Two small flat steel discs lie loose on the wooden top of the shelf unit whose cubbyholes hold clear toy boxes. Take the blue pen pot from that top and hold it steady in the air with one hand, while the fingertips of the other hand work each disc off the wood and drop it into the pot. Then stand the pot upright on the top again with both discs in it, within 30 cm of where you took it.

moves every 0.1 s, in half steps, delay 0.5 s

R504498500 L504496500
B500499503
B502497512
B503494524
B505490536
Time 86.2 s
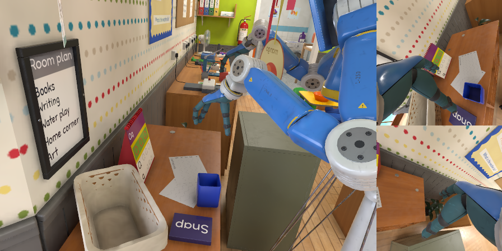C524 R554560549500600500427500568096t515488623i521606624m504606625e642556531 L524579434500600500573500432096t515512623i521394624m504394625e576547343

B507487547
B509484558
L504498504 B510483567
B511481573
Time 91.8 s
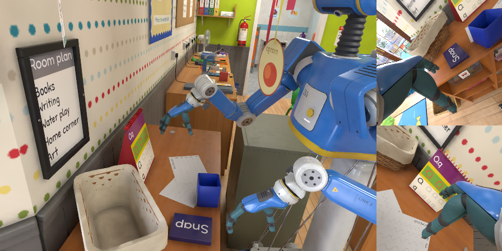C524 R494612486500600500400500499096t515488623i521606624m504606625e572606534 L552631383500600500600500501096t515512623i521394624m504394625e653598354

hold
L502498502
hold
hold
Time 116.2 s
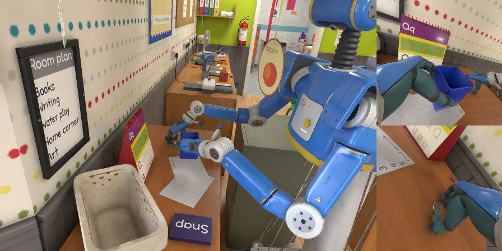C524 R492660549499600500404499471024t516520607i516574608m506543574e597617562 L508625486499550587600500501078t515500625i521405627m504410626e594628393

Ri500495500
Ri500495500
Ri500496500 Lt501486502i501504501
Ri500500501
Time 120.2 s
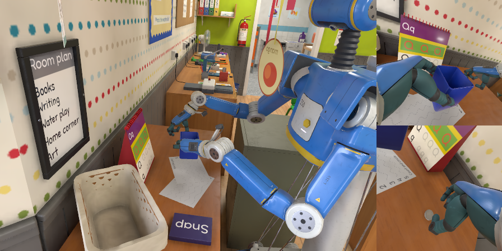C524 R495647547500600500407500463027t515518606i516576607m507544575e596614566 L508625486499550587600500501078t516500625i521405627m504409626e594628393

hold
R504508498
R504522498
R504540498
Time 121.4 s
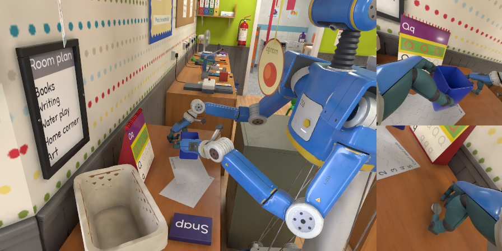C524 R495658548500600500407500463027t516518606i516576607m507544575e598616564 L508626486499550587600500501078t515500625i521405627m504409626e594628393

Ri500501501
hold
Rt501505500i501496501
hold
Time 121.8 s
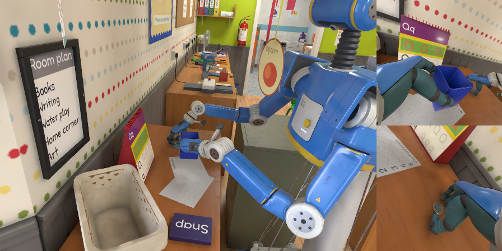C524 R495660548500600500407500463027t516518606i516576607m507544575e598617564 L508625486499550587600500501078t515500625i521405627m504409626e594628393

Ri500495500
Ri500495500
Rt500501500i500495500
Rt500499500i501495500
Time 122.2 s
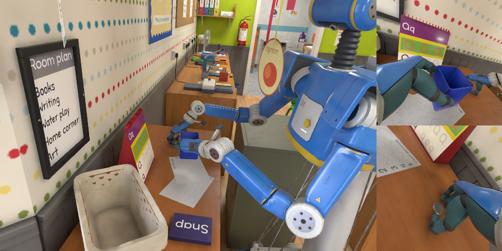C524 R495660548500600500407500463027t516518606i516576607m507544575e598617564 L508625486499550587600500501078t515500625i521405627m504409626e594628393

Rt499496500i500496500
Ri500496500
Ri500496501 Lt501486501i499505501
Ri500496501
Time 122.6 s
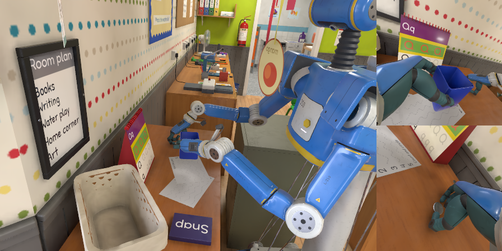C524 R495660548500600500407500463019t517523606i517570607m507544575e598617564 L508625486499550587600500501078t515500625i521405627m504409626e594628393

Ri500496501
Ri500495500
Ri500495500
Rt500502500i500499499m500500499
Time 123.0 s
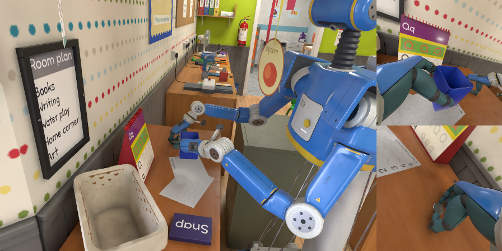C524 R495660548500600500407500463019t516520606i518565607m507544575e598617564 L508625486499550587600500501078t515500625i521405627m504409626e594628393

Rt501505499i501498498m500500497
R502498500
Rt500503499m500500497
Rm500500497
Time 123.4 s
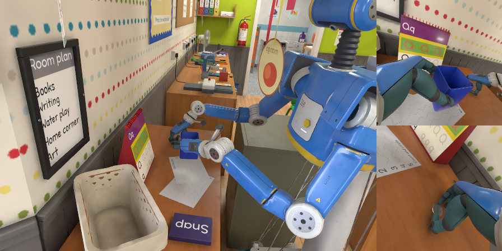C524 R495660548500600500407500463019t516518606i518561608m507544575e598617564 L508625486499550587600500501078t515500625i520404627m504410626e594628393

hold
R502498498m500500497
hold
R502496498m500500497
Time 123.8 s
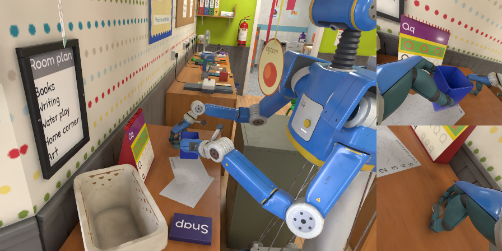C524 R495660548500600500407500463018t517521607i518563608m507544572e598617564 L508625486499550587600500501078t515500625i520404627m504410626e594628393

R502490498
R502480498m500500497
R502466498
R502452494
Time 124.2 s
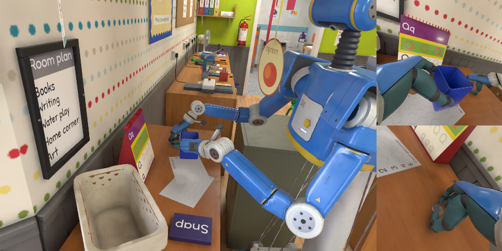C524 R495660548500600500407500463018t517521607i518563608m507544568e598617564 L508625486499550587600500501078t515500625i520404627m504410626e594628393

R505436482500496500500
R508422467500494500500
R513410451502490500500
R516404437500488500500
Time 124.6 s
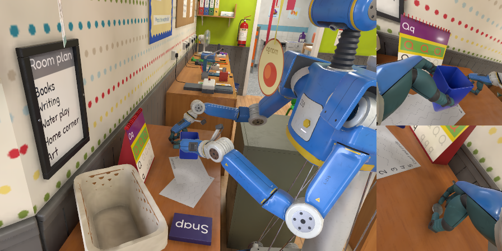C524 R495658548500600500407500463018t517521607i518563608m507544565e598616564 L508626486499550587600500501078t515500625i520404627m504410626e594628393

R518400429500486500500
R518400429500486500500
R518402429500486500500
R520408423500486498500
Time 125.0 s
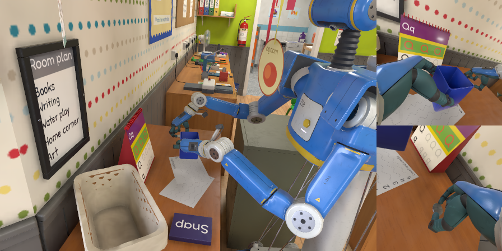C524 R496645544500600500408500460018t517521607i518563608m507544564e597614566 L508625486499550587600500501078t515500625i520404627m504410626e594628393

R523424411500486498500
R524442396500486500500e452496467
R528468386500486500500e459508456
R528486386500488500500
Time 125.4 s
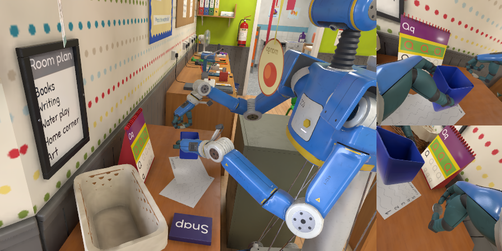C524 R499626531499600500412500452018t517521607i518563608m507544564e592611567 L508625486499550587600500501078t515500625i520404627m504410626e594628393

R524506402500492500500 Lt499486501i501506501
R520518427498494500500
R513522453
R509518475
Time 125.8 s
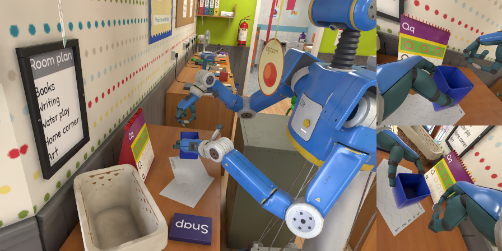C524 R503613513500600501417500444018t517521607i518563608m507544564e582608564 L508625486499550587600500501078t515500625i520404627m504410626e594628393

R505510490
hold
R502498498
hold
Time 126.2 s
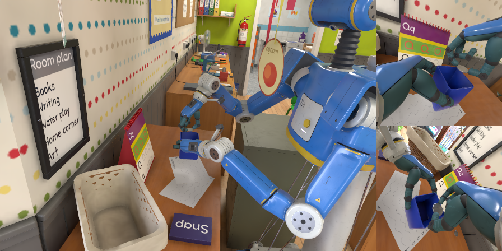C524 R507615495500600500421500439018t517521607i518563608m507544564e578611556 L508626486499550587600500501078t514500625i521406627m504410626e594628393

Lt501486501
Rt499501499i500498499
Rt499500500i500499500
Rt500498500i500502500
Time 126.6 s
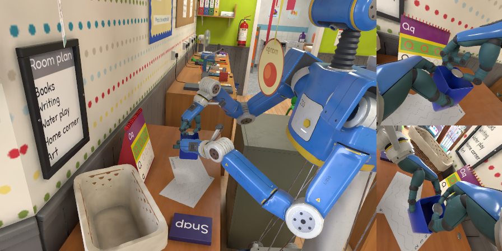C524 R508617493500600500421500439018t517521607i518563608m507544564e578612555 L508625486499550587600500501078t514500625i521406627m504410626e594628393

Rt500496500i500505500
Ri499510500m500500502
Rt500501500m500499506
Rt500503500m500500506
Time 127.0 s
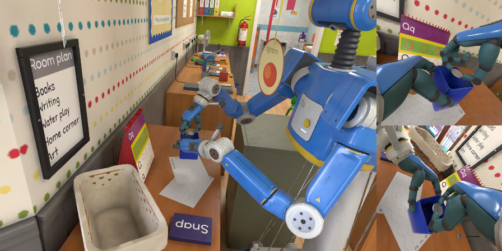C524 R508617493500600500421500439018t516521607i518563608m507544564e578612555 L508625486499550587600500501077t514500625i521406627m504410626e594628393

Rm500500506 Lt502486501i499504500
R494490506t500498500i499504500m500500504
R483478515m500500503
R470472534500506500500 Lt501485500i500504500m501511499
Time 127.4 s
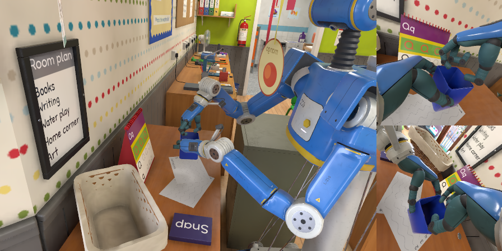C524 R508617493500600500421500439025t516517607i518570608m507544565e578612555 L508626486499550587600500501077t514500625i521406627m504410626e594628393

R459478554500514500500
R446492571500524500500
R437506582502528500500
R428524580502530500500 Lt499485501m500512499
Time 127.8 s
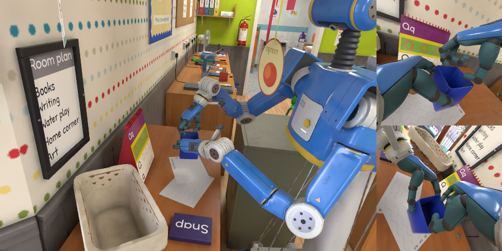C524 R507616494500600500421500439026t516519607i517575608m507543573e578612555 L508625486499550587600500501076t516500625i520407627m504409626e594628393

R424540572500532500500
R423552561500532502500
R421560555500530502500 Lt500483500i500505500m501513499
R421564551502528502500
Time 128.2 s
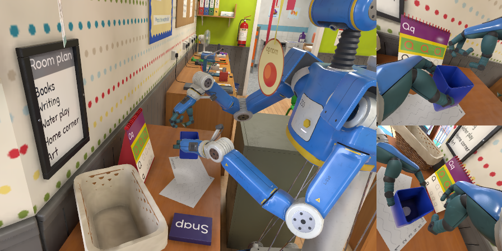C524 R497614505500600500414500448028t516517607i516577608m507543574e576608557 L508625486499550587600500501075t516499625i521408627m504409626e594628393

R421564551502528502500
R421564551502530502500
R423566551500530502500
R427562546500528502500
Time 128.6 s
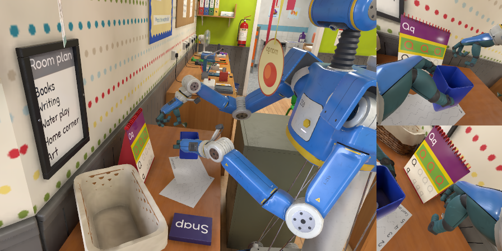C524 R482622519501600500405501468028t516517607i516577608m507543574e574607558 L508626486499550587600500501076t515499625i520408627m504409626e594628393

R434552540502524502500
R450538531502518502500
R465528520502514502500
R479516513
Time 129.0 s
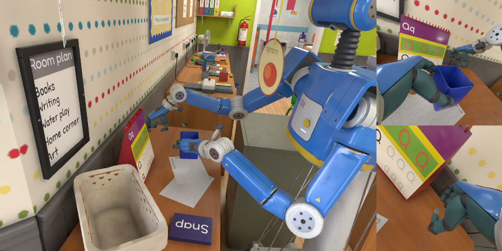C524 R466636530501600500401501487028t516517607i516577608m507543574e569605553 L508626486499550587600500501075t515499625i521408626m504409626e594628393

R488506505500504502500
R498500500500502502500
hold
hold
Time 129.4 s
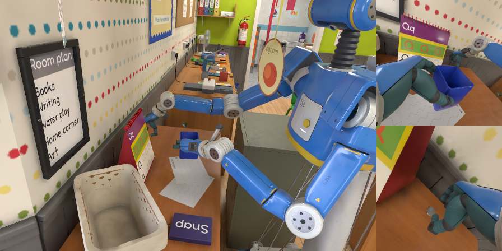C524 R453646538501600500400501502028t516517607i516577608m507543574e561600547 L508626486499550587600500501075t515499625i521408626m504409626e594628393

hold
R502508498
R502522498
R502538498
